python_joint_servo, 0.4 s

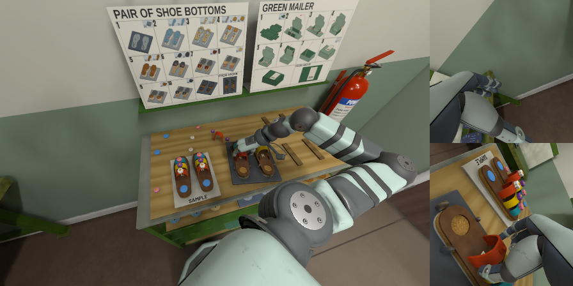R joints 99 116 93 133 63 -18 -123, 307 -380 955, 18 -10 -98, 59 81 2, 33, tips 12 8 104, 12 70 106, 5 37 56, -8 34 50. L joints 157 -10 -54 118 -50 -14 -13, 448 356 1106, 0 0 -100, -100 0 0, 81, tips 13 10 103, 18 -89 104, 3 -89 105, -11 -90 102. Torso joints 724. Base. Head -41 49. Camera 111 -53 1454, 49 -43 -76, -66 -75 0
right.servo_j([1.730, 2.030, 1.623, 2.323, 1.093, -0.311, -2.154])
right.gripper.move(0.033)
right.move_thumb(0.012, 0.008, 0.104)
right.move_index(0.012, 0.070, 0.106)
right.move_middle(0.005, 0.037, 0.056)
right.move_ring(-0.008, 0.034, 0.050)
left.servo_j([2.745, -0.170, -0.942, 2.058, -0.879, -0.236, -0.231])
left.gripper.move(0.081)
left.move_thumb(0.013, 0.010, 0.103)
left.move_index(0.018, -0.089, 0.104)
left.move_middle(0.003, -0.089, 0.105)
left.move_ring(-0.011, -0.090, 0.102)
torso.move(0.724)
base.move(0.000, 0.000, 0.000)
head.move(-0.719, 0.859)

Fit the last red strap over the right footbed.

right.servo_j([1.743, 1.993, 1.689, 2.309, 1.143, -0.340, -2.093])
right.gripper.move(0.034)
right.move_thumb(0.013, 0.007, 0.104)
right.move_index(0.013, 0.072, 0.106)
right.move_middle(0.005, 0.037, 0.062)
right.move_ring(-0.008, 0.034, 0.055)
left.servo_j([2.744, -0.170, -0.941, 2.057, -0.879, -0.236, -0.231])
